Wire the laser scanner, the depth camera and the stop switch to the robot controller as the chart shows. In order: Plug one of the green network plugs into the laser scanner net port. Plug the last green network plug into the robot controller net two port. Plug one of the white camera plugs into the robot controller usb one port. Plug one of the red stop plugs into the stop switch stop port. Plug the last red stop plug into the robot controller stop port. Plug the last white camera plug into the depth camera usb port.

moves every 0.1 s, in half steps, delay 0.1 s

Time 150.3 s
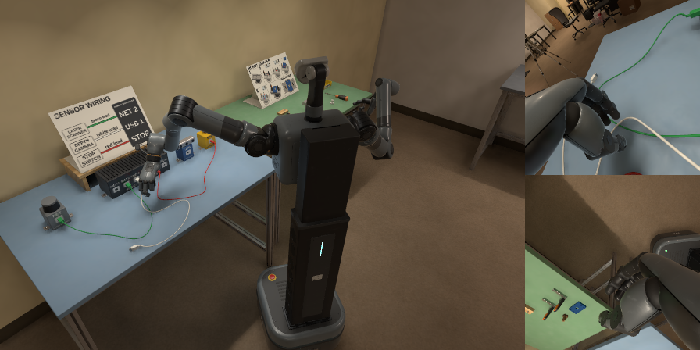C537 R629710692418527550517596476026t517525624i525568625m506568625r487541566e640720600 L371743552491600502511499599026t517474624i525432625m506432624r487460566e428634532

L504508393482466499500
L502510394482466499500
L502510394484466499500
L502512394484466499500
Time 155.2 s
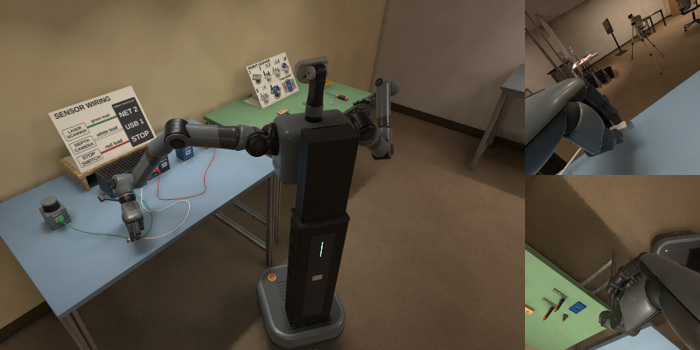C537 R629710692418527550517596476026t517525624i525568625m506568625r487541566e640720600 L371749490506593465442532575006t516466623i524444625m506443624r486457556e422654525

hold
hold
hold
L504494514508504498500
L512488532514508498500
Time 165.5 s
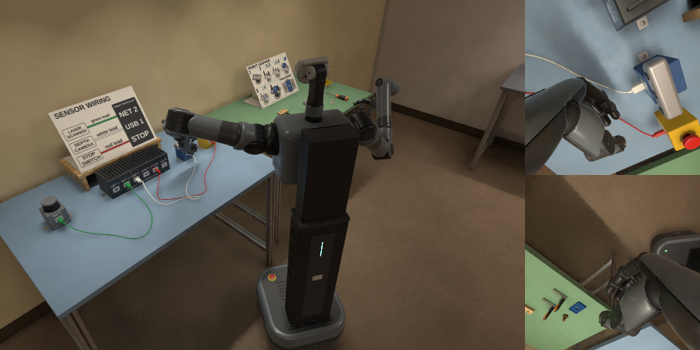C537 R629710692418527550517596476026t517525624i525568625m506568625r487541566e640720600 L415727634549534580518406529029t517476623i526430625m506431625r487460566e424643529

L585444541509500491500t500516500i501484500m500484500
L587450546509502491500
L585460547509502491500
L571472540509500491500
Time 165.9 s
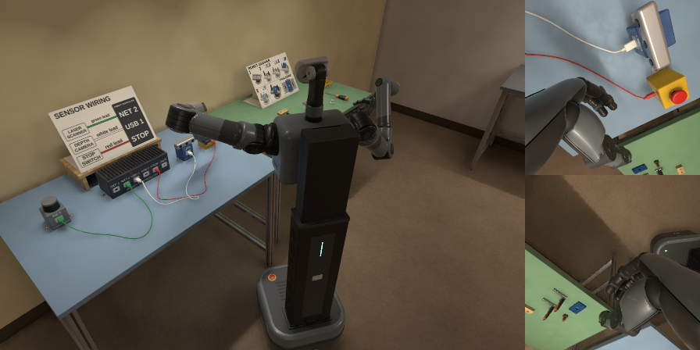C537 R629710692418527550517596476026t517525624i525568625m506568625r487541566e640720600 L433715642551527582512404524067t517494624i527411625m506411625r487460566e426640528

L553484529507500492500
L529492515
hold
hold
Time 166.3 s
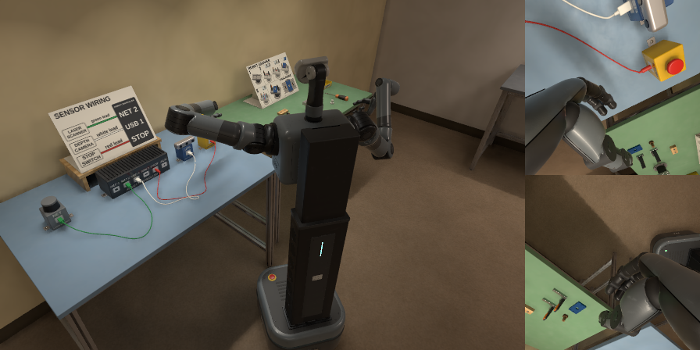C537 R629710692418527550517596476026t517525624i525568625m506568625r487541566e640720600 L445710649552520583508402519070t516496623i527410625m506410625r487460566e424642530

hold
hold
hold
hold
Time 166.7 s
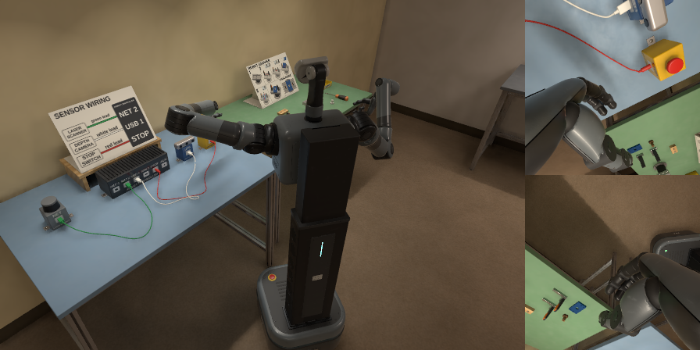C537 R629710692418527550517596476026t517525624i525568625m506568625r487541566e640720600 L445710649552520583508402519070t516496623i527410625m506410625r487460566e424642530

hold
hold
hold
hold
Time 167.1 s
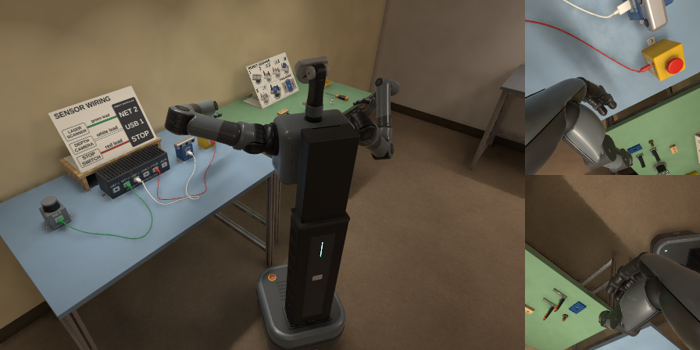C537 R629710692418527550517596476026t517525624i525568625m506568625r487541566e640720600 L445710649552520583508402519070t516496623i527410625m506410625r487460566e424642530

done
